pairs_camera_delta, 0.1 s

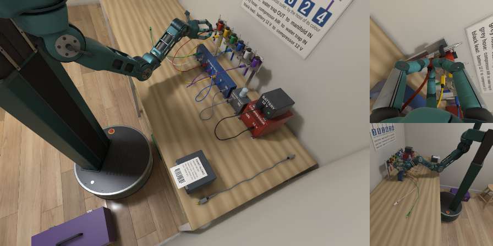R 138 -523 948, 88 -20 43, 48 39 -79, 8, tips 0 -13 152, 9 5 152, -11 6 152. Base. Camera 1432, 9 -54 -84

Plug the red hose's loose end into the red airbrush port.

position x=-4 y=+1 z=-2 rotation rx=+0.1 ry=+0.1 rz=+0.0 grip=+1 thumb thumb_x=+0 thumb_y=-1 thumb_z=-1 index index_x=+0 index_y=-1 index_z=-1 middle middle_x=+0 middle_y=-1 middle_z=-1 | base forward=+0 left=+0 turn_left=+0.0
